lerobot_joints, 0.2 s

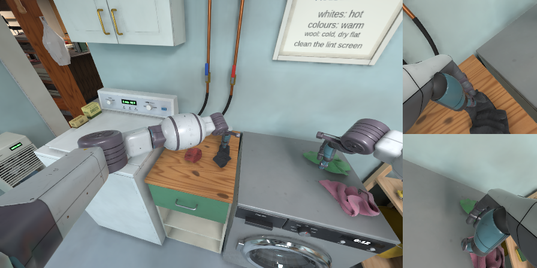R joints 82 69 -75 107 46 -70 69, 709 -439 1008, -1 1 -100, 91 -42 -1, 36, tips 21 30 153, 30 86 154, 6 86 154. L joints 85 22 -84 75 42 -55 51, 876 -20 912, 6 -1 -100, -97 23 -6, 0, tips 21 -48 154, 29 -67 155, 4 -62 155. Torso joints 530. Base. Head 9 37. Camera 162 13 1520, 79 12 -61, 15 -99 0
{"right_j1.pos": 82.0, "right_j2.pos": 69.2, "right_j3.pos": -75.0, "right_j4.pos": 106.8, "right_j5.pos": 46.4, "right_j6.pos": -70.1, "right_j7.pos": 69.2, "right_grip.pos": 30, "right_thumb_x.pos": 21.3, "right_thumb_y.pos": 29.8, "right_thumb_z.pos": 153.1, "right_index_x.pos": 29.8, "right_index_y.pos": 86.0, "right_index_z.pos": 154.1, "right_middle_x.pos": 5.5, "right_middle_y.pos": 86.3, "right_middle_z.pos": 154.1, "left_j1.pos": 84.8, "left_j2.pos": 22.1, "left_j3.pos": -83.5, "left_j4.pos": 75.1, "left_j5.pos": 41.8, "left_j6.pos": -54.6, "left_j7.pos": 50.9, "left_grip.pos": 0, "left_thumb_x.pos": 21.4, "left_thumb_y.pos": -47.8, "left_thumb_z.pos": 154.5, "left_index_x.pos": 29.4, "left_index_y.pos": -67.3, "left_index_z.pos": 155.5, "left_middle_x.pos": 4.4, "left_middle_y.pos": -62.0, "left_middle_z.pos": 155.0, "t1.pos": 530.1, "forward.pos": 0.0, "left.pos": 0.0, "turn_left.pos": 0.0, "pan.pos": 8.6, "tilt.pos": 37.3}

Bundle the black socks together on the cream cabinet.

{"right_j1.pos": 81.9, "right_j2.pos": 69.2, "right_j3.pos": -75.1, "right_j4.pos": 106.8, "right_j5.pos": 46.4, "right_j6.pos": -70.1, "right_j7.pos": 69.2, "right_grip.pos": 30, "right_thumb_x.pos": 21.3, "right_thumb_y.pos": 29.6, "right_thumb_z.pos": 152.8, "right_index_x.pos": 29.7, "right_index_y.pos": 86.8, "right_index_z.pos": 154.0, "right_middle_x.pos": 5.5, "right_middle_y.pos": 87.2, "right_middle_z.pos": 153.8, "left_j1.pos": 84.2, "left_j2.pos": 24.5, "left_j3.pos": -83.2, "left_j4.pos": 79.7, "left_j5.pos": 38.2, "left_j6.pos": -54.1, "left_j7.pos": 53.1, "left_grip.pos": 0, "left_thumb_x.pos": 24.4, "left_thumb_y.pos": -79.4, "left_thumb_z.pos": 141.6, "left_index_x.pos": 28.9, "left_index_y.pos": -47.2, "left_index_z.pos": 147.2, "left_middle_x.pos": 6.3, "left_middle_y.pos": -52.1, "left_middle_z.pos": 149.6, "t1.pos": 530.2, "forward.pos": -0.1, "left.pos": 0.0, "turn_left.pos": 0.0, "pan.pos": 8.6, "tilt.pos": 37.3}
